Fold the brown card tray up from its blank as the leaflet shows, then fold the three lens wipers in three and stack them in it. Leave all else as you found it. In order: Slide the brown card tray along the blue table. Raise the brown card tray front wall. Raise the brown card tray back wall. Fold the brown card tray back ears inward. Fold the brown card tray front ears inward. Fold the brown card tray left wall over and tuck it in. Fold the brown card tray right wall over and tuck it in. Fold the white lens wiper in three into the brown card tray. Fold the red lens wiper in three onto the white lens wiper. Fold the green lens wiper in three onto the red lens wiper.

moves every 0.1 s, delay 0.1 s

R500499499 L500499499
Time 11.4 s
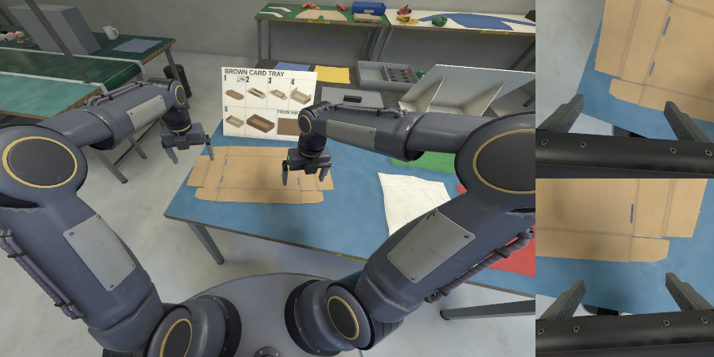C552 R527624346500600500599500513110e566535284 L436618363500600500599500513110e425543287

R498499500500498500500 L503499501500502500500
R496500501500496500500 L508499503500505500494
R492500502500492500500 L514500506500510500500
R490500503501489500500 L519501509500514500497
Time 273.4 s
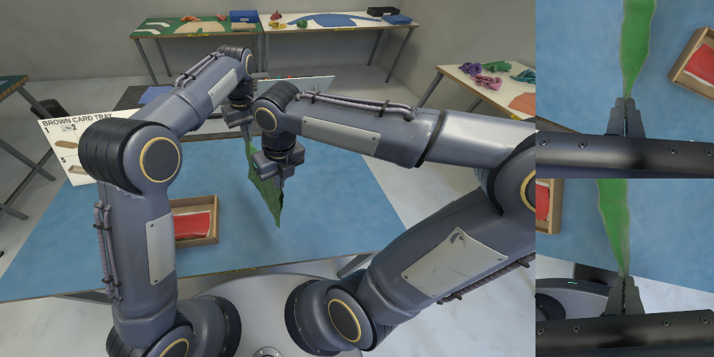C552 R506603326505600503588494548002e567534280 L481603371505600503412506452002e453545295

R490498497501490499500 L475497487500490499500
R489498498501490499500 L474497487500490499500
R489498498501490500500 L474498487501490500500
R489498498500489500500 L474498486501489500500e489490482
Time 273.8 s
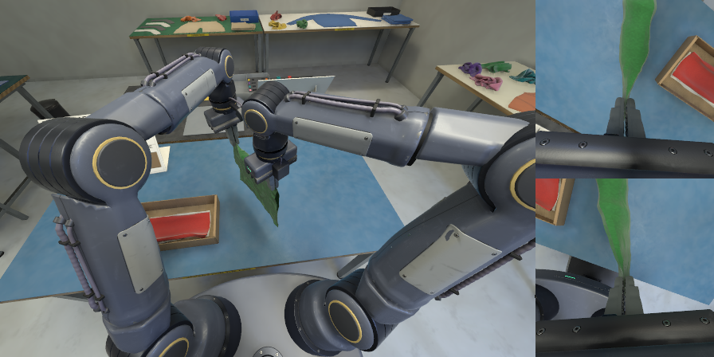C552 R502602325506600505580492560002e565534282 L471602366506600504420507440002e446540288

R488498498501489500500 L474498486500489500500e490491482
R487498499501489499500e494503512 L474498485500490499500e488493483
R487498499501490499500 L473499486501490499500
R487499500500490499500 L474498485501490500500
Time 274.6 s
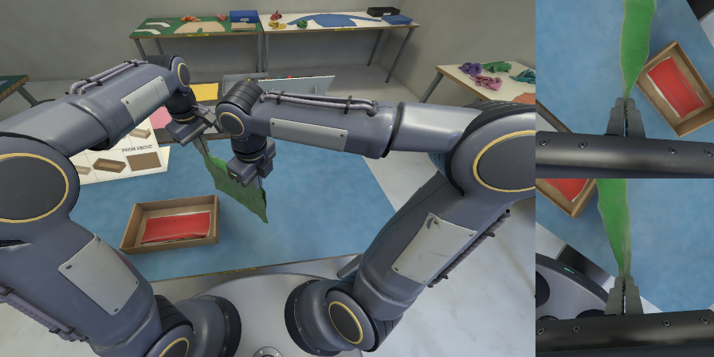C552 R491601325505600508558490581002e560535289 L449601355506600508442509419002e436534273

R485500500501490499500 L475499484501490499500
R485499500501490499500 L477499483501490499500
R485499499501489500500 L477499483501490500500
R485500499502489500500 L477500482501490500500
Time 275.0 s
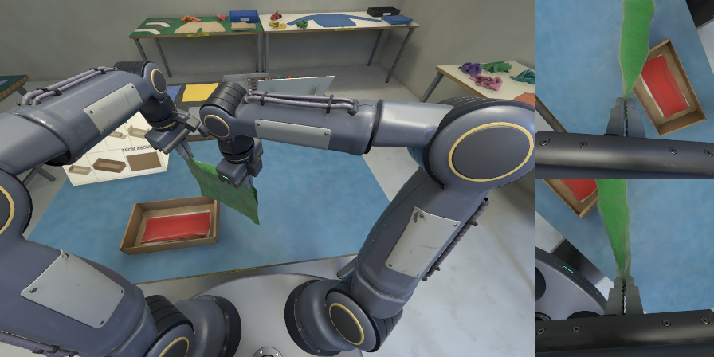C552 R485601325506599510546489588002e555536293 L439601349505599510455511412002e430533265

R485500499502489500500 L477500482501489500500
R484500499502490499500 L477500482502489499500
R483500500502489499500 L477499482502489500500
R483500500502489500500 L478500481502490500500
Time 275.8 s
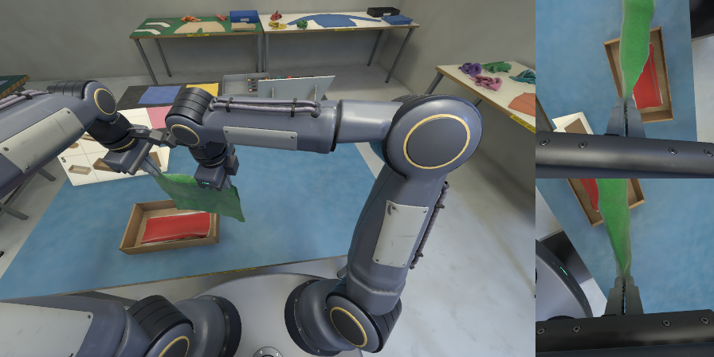C552 R471602325503599516517484597002e546539299 L420602334503599516483516403002e421533248

R480501498501492500500 L478500483501492500500
R480501498501492500500 L478500484501492500500
R479500498501492500500 L478500485500492500500
R476501498500493500500 L476501485500493500500
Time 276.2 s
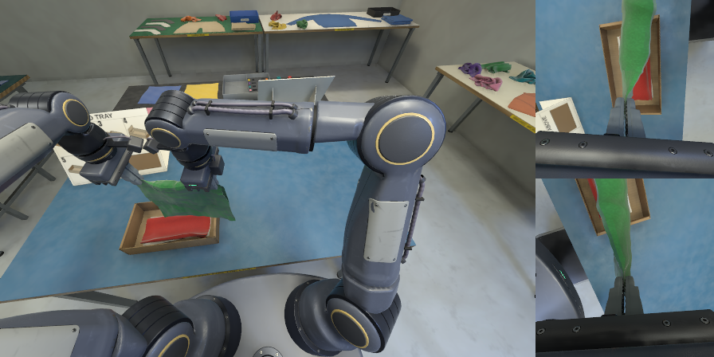C552 R462602325501598517505483598002e539541302 L411602328501598517495517402002e417535240

R474501497500493501500 L475502485500493500500
R473503497500493501500 L473502485500494500500
R473503497500494501500 L473502486500494501500
R474504497500495500500 L474503487500494501500
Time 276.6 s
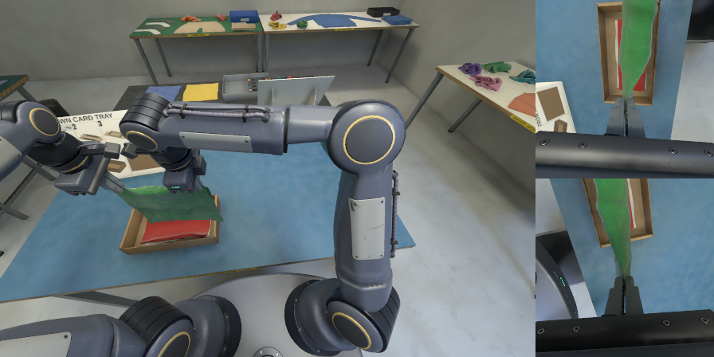C552 R451603324499598517495483598002e530544305 L400603322500598517505517402002e416536235

R475505496501495500500 L475504487500495500500
R478506495501496500500e479511504 L479506489500497500500
R481508495500497501500 L483508491500497500500
R487512496 L488512493
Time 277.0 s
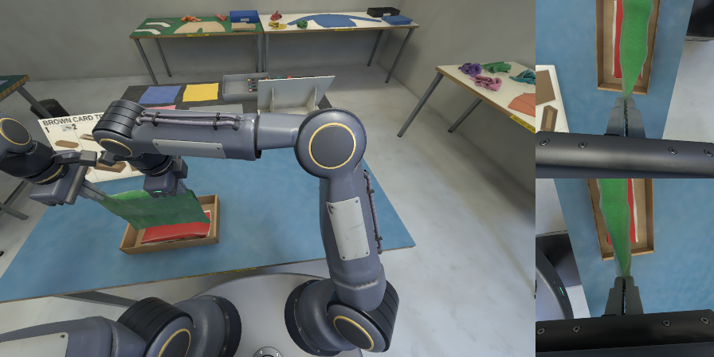C552 R441605323498598518488482598002e520548306 L389605317498598517512517402002e416536233

R491515496 L491515494
R495515496 L494515495
R497512497500499500500 L496511497
R499506498 L499505498
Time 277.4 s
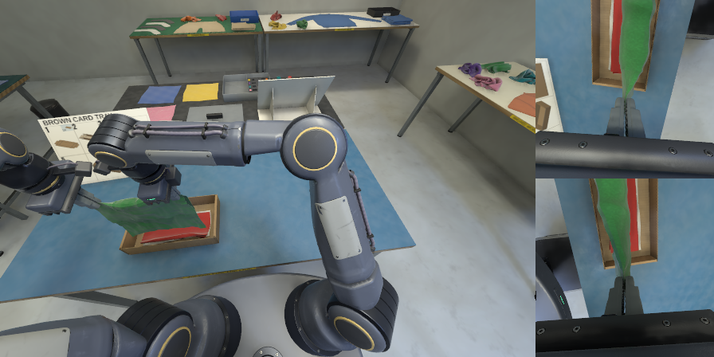C552 R436611321497598517487482598002e516550307 L385611314498599517513517402002e417535234

hold
R501499499
L502499499
hold
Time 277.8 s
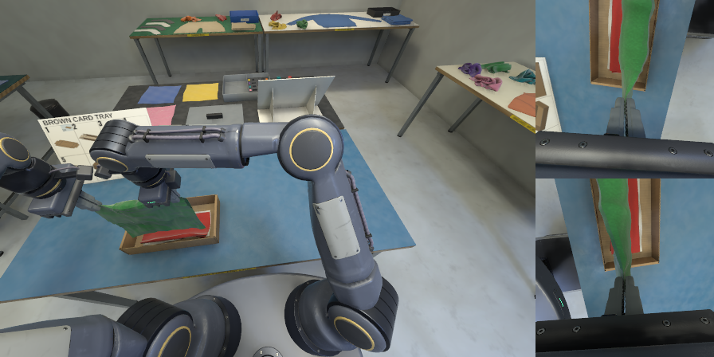C552 R435613321498598517486483597002e515551307 L384613314498598517513517402002e417535235

hold
R502499499 L502499499
R503499499 L503499500
hold
hold
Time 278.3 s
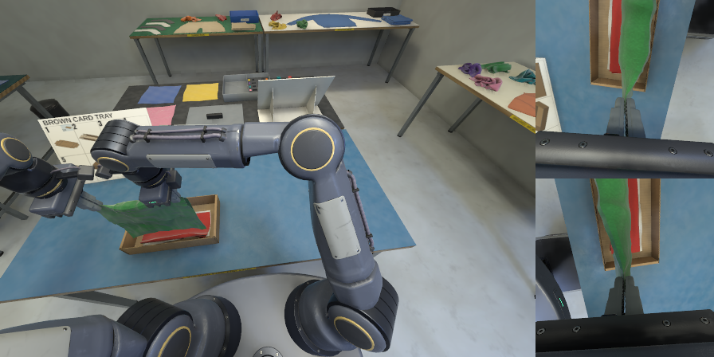C552 R436613321497598517486483597002e515551307 L385613314498598517513517402002e417535235

hold
R501502499 L501502498
R501506499 L500506498
R501511499 L500510498
R500514499500501500500 L499513499
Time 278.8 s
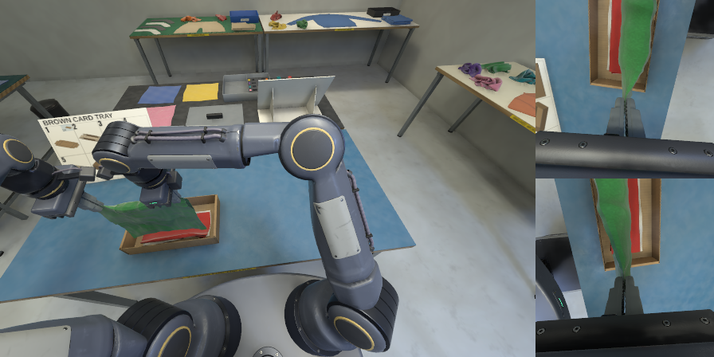C552 R436614321497598517486483597002e515551307 L384614314498598517513517402002e417535235

R500515500 L499515499
R499515501 L499515500
R500515502 L500515502501500501500
R500515504 L500515504
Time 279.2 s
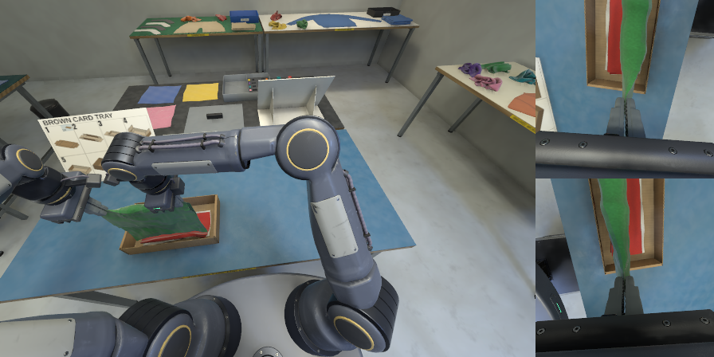C552 R435620321498598517487483598002e514552308 L384620314498599517513517402002e418535238

R500514506 L500513506
R500512508 L500512507
R500512508 L500512508
R500511509 L500512509e507498526
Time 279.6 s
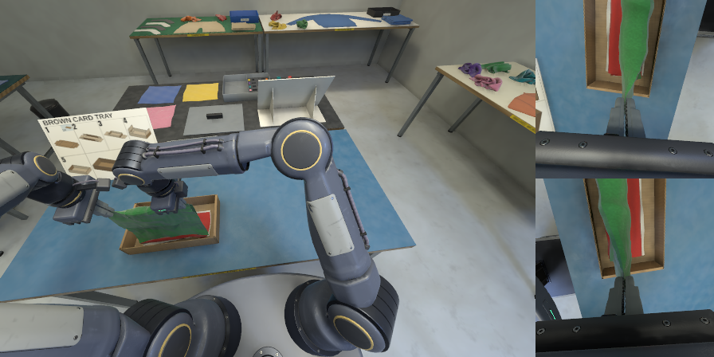C552 R435626324498599517487483598002e513555310 L383626317497598518513518403002e419534245

R500511510 L499511510e507498527
R500511511 L500510511e505500525
R500511510 L499510510
R500511510 L499510510
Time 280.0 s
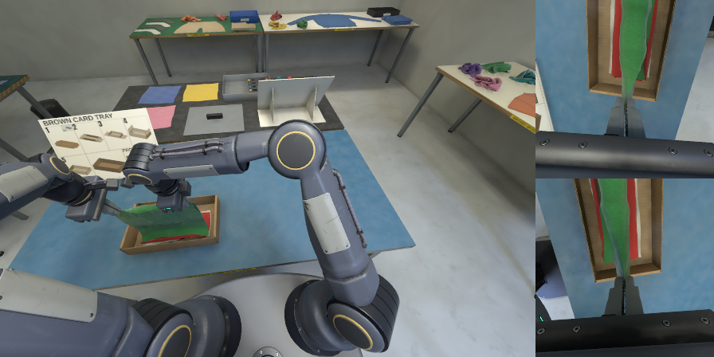C552 R434632328498599517487483598002e512557312 L382632321497598518513518403002e421533255

R500510510 L500510510
R500511511 L500511510
R499510511 L500510511
R499510511 L500509511
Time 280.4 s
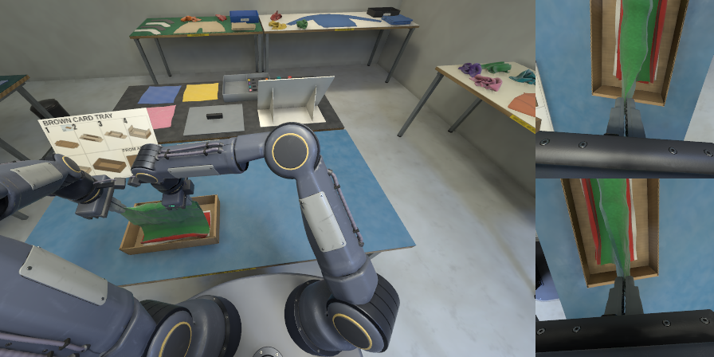C552 R433637333498599517487483598002e511560315 L382637326497598518513518403002e422535263

R500510511 L499509511
R500510511 L499510511
R500510511 L500510511
R499509511 L500509511
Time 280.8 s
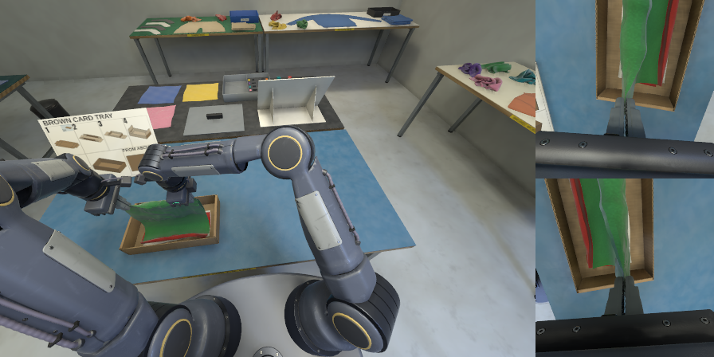C552 R433641338498599517487483598002e509564317 L381641331497598518513518403002e422537270

R499509511501500500500 L499509511
R500509511e497511507 L499509512
R500509512501500500500 L499509512
R500509513 L500509512501500500500
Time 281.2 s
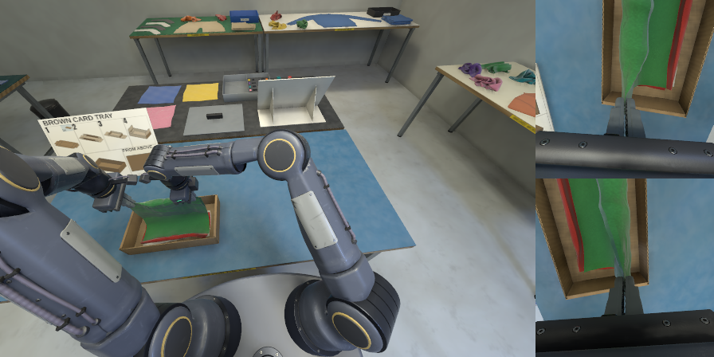C552 R432645343498598518487482598002e508567319 L380646336497598518513518403002e421539277

R499509512501500500500 L500508512
R499508512502500501500 L499508512
R500508510 L500507511502500501500
R500507509502500500500 L499507508
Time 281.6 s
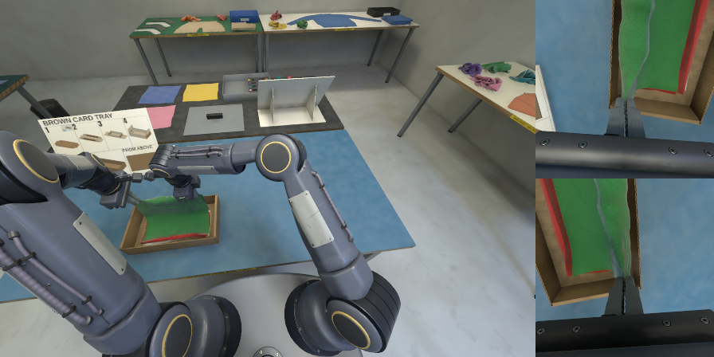C552 R431649348498598519487481597002e507571320 L380650341497598518513519403002e420542283

R500505506 L500504506502500500500
R500503504 L500503505
R501501502
hold
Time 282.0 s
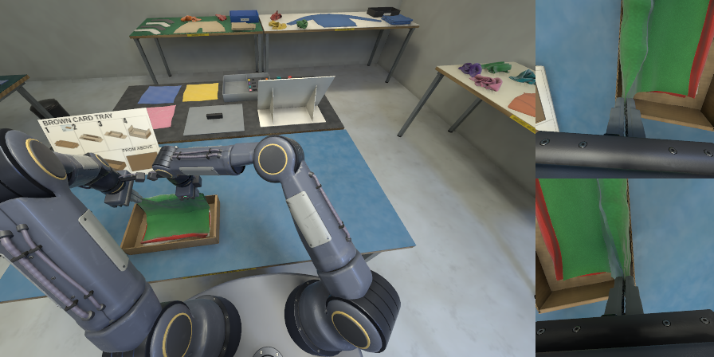C552 R431652351498598521487479597002e506573321 L379652344497598521513521403002e419544285

hold
hold
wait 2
R502501494501500501500 L502501494501500500500
R503504487502500501500 L503504487502500501500
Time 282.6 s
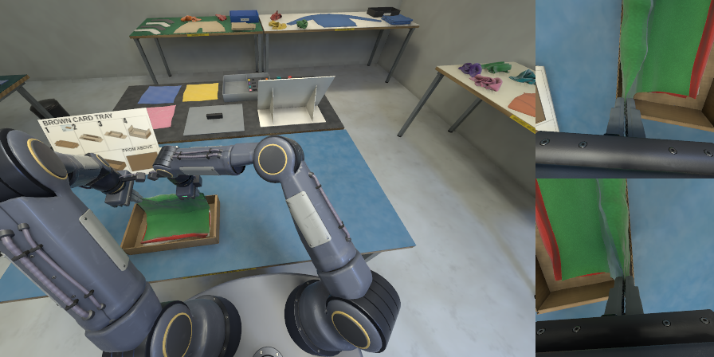C552 R431652351498598521487479597002e506573321 L379652344497598521513521403002e419544285

R504506481503500500500 L504506481503500501500
R503507479503500500500 L504507479
R503509479503500500500 L503509479502500500500
R504511480 L503511480502500500500
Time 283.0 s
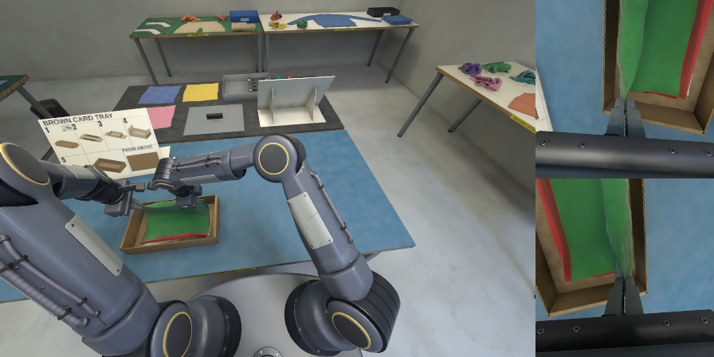C552 R432655344497597525487475596002e506570319 L380655337496597524513524404002e418542281

R504513481501500500500 L504513481
R503514483 L504514483501500500500e496502499
R503514486 L503513486
R502513488 L502512488
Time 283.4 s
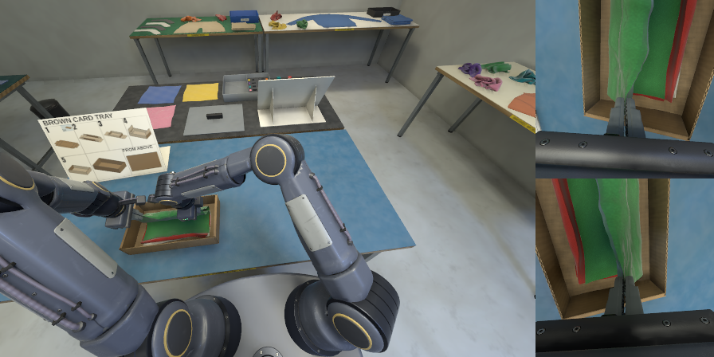C552 R433661337497597526487474596002e505568317 L381661330496597526513526404002e415542278

R502509491 L502509491
R502506493 L501506493
R502503496 L502503496
hold
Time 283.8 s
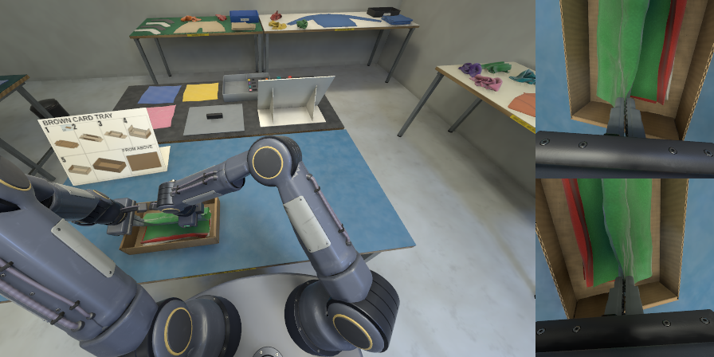C552 R433665334497597526487474596002e503569317 L382665327496597526513526404002e413543278

hold
hold
hold
R501501497 L501500497
R501503495 L501502495
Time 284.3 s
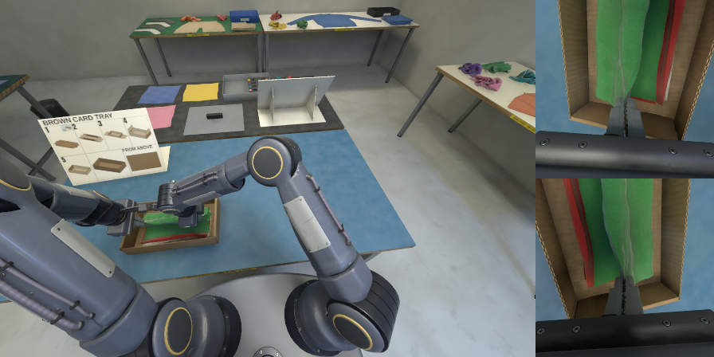C552 R433665334497597526487474596002e503569317 L382665327496597526513526404002e413543278

R502505493 L501504493
R502506492 L502506492
R502507491 L503507491
R502507491 L502507491
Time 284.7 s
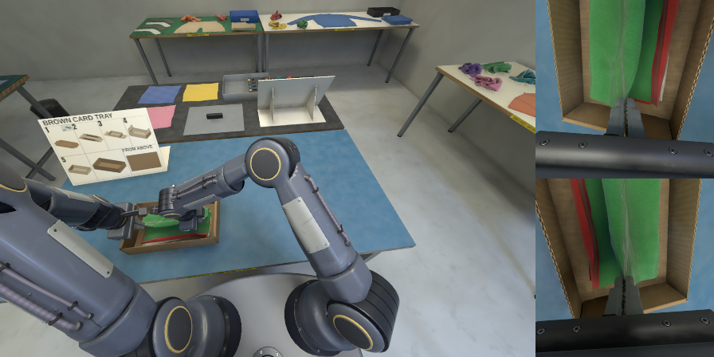C552 R434667331497597526487474596002e502569316 L382667324496597526513526404002e411544278

R502507492e498504502 L502507492
R502507492 L502507492
R502508492 L502508492
R502509492 L502508492
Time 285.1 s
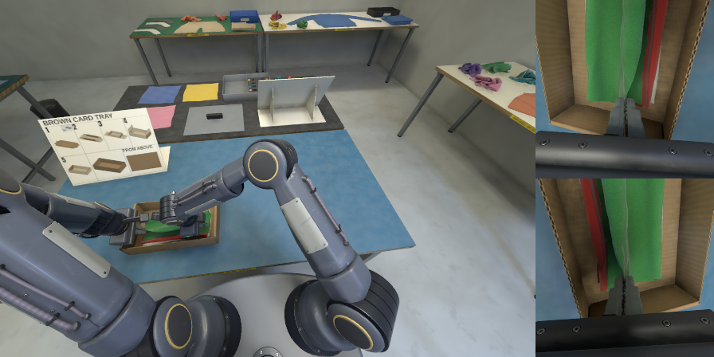C552 R434671328497597526487474596002e501570316 L383671321496597526513526404002e409545277

R502509492 L502508493
R502508493 L502508493
R501506494 L501507494
R501505496500500501518 L501505495500500500518
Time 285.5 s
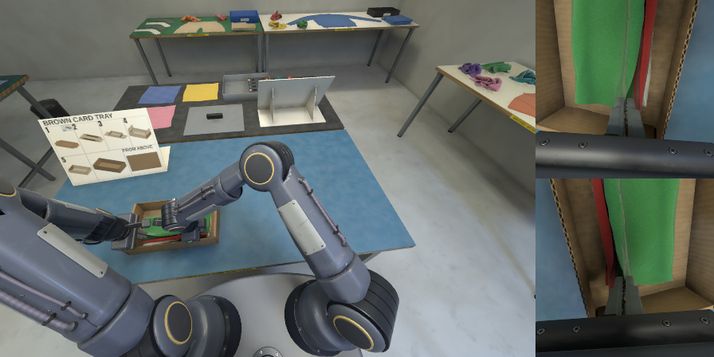C552 R435675325497597526487474596002e499571315 L383675318496597526513526404002e406547277

hold
hold
hold
hold
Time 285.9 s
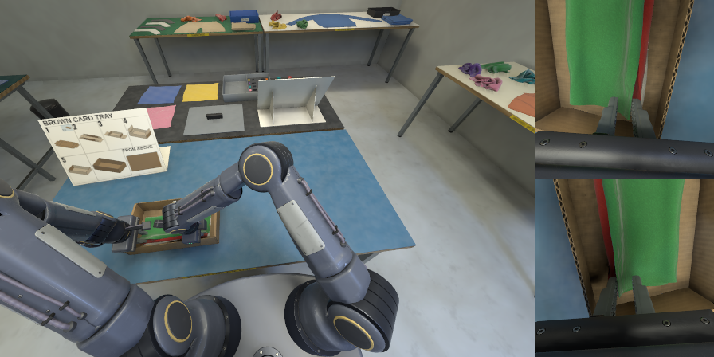C552 R435676325497597526487474596020e499572315 L383676318496597526513526404020e404547277

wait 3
R501499498498500499500 L501499499498500500500
R501499497496500499500 L501499497496500500500
R502499496494500499500 L502500496494500499500
R502499495492500499500 L502499495492500499500
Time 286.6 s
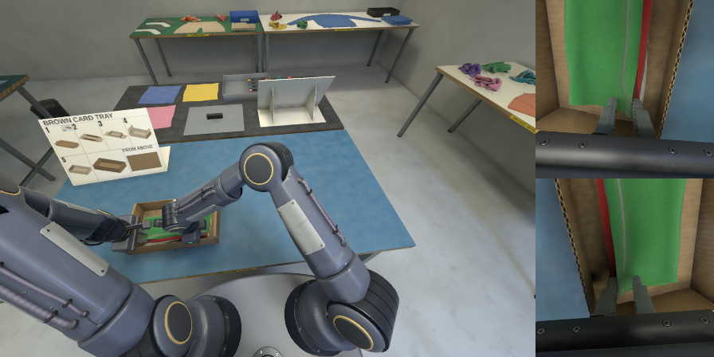C552 R435676325498597523487477596020e499572316 L383676317497597523513524404020e406547279

R501499494491500499500 L501498495491500499500
R501498495491500499500 L501497495490500499500
R502497494490500499500 L502497494490499499500
R501495495491500499500 L501495495491499499500
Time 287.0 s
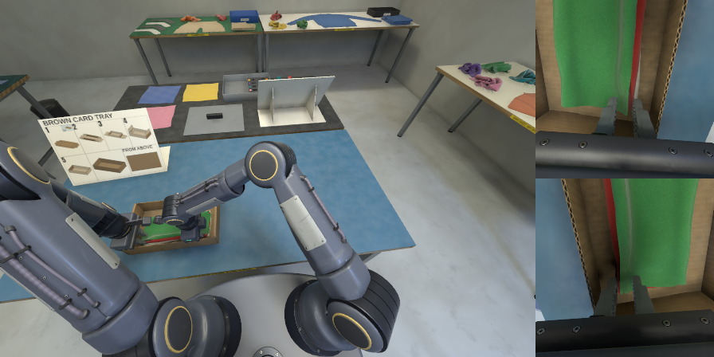C552 R435675323499599511487489598020e502575320 L383675315499599511513511402020e412547285

R501492496493500500500 L501492496494500499500
R501489497496500500500 L501489497496500500500
R502486498 L501486498498500500500
R501485498499500500500 L501484499
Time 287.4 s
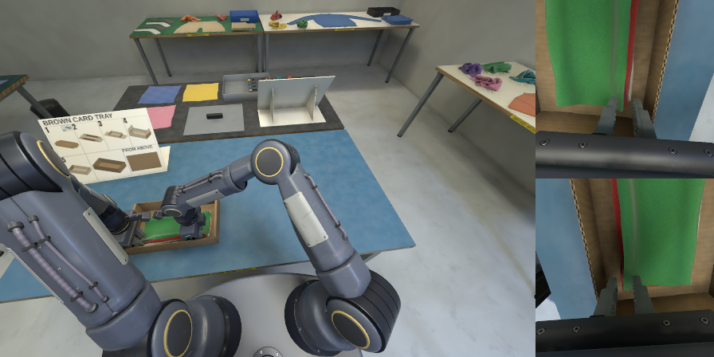C552 R435673321500600501487499599020e504577322 L383673314500600501514501401020e416547288

R500484500 L501484499
R501485501 L501485500
R501486501 L501486501
R501486501 L501486502
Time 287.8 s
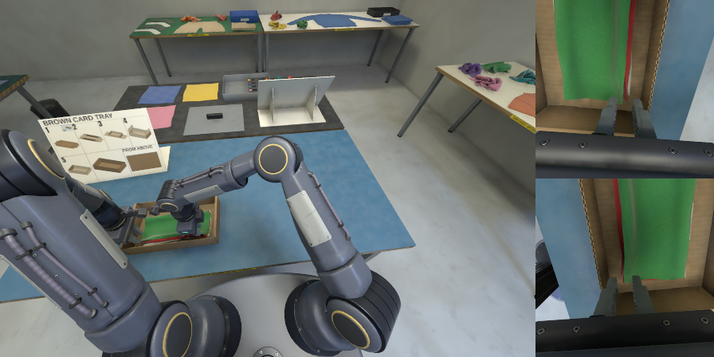C552 R435667321500600500487500599020e506574322 L383667314500600501514501401020e419544285

R500486502 L501487502
R500489501 L500488501
R501492501 L501491501
R501494500 L501494500
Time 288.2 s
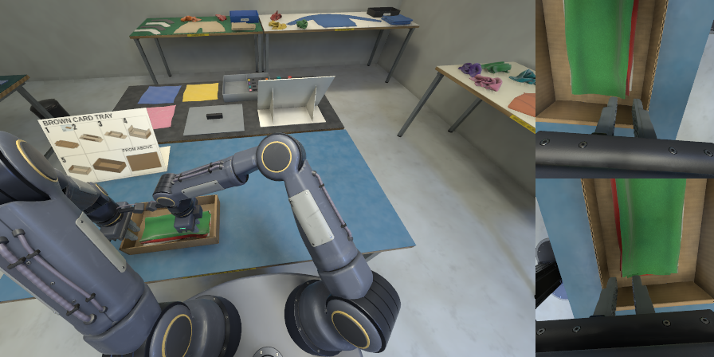C552 R435661322500600500487500599020e507572321 L383662315500600501514501401020e420542282

R501496500 L501496500
hold
hold
hold
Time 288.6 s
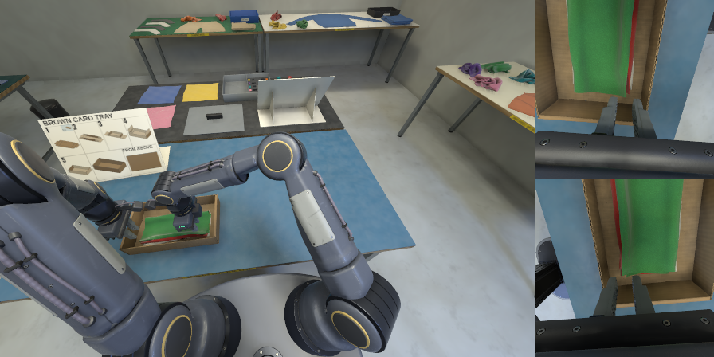C552 R435660322500600500487500599020e507571321 L383660315500600501514501401020e421541281

R504492499500500500512 L500496499500500500506
R507484498500500500537 L500492499500500500518
R511474497e514488499 L499486498
R514470497500500500540 L498484497500500501531e505495493
R517472498500500500533 L496482496e505495492
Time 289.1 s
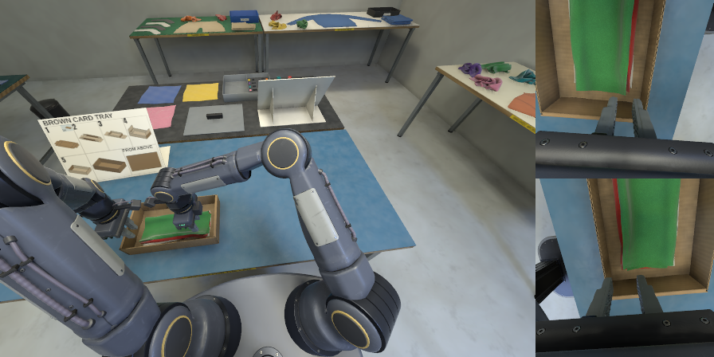C552 R437654322500600500487500599039e510568321 L383657315500600501514501401020e421540279

R519479497500500500523 L496483497500500500534
R522484497 L495484496
R525485498500500500504 L495484496500500500514
R528487498 L495486495
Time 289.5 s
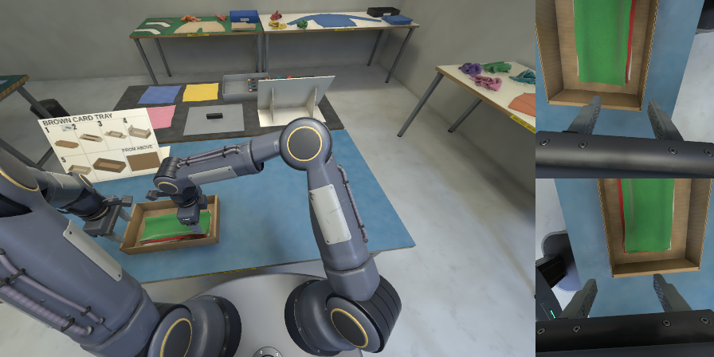C552 R444645321500600500487500599077e519561320 L381651314500600501514501401064e422538274

R530488499500500500504 L495487495500500500504
R531489498 L494488495
R533490499500500500505 L492488495500500500505
R535491499 L491489494
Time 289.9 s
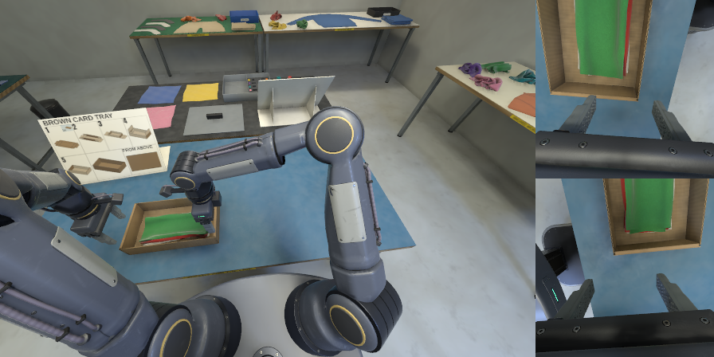C552 R456640321500600500487500599085e530555318 L378645312500600500514500401076e422536270

R537491500500500499504 L491489493500500500504
R537492500e533491493 L490489493
R538492500500500500504e535491492 L489490492500500500505
R539493500 L488491491
